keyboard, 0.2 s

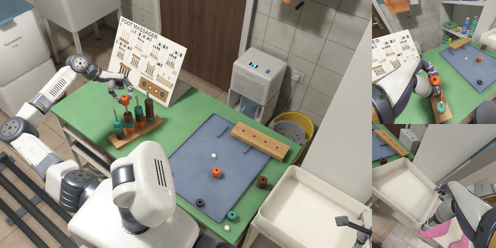R 485 914 371, 0 100 0, 48 0 88, 96, tips 15 -12 123, 21 106 124, 4 106 125, -13 107 122, -28 104 102. L -242 953 948, 34 86 -39, -78 3 -63, 26, tips 15 -24 124, 24 -64 125, 7 -68 126, -10 -43 56, -22 -41 51. Base. Camera 1186, 0 76 65, 100 0 0

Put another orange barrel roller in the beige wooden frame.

L> d1 f29 x15 thumb 1 1 0
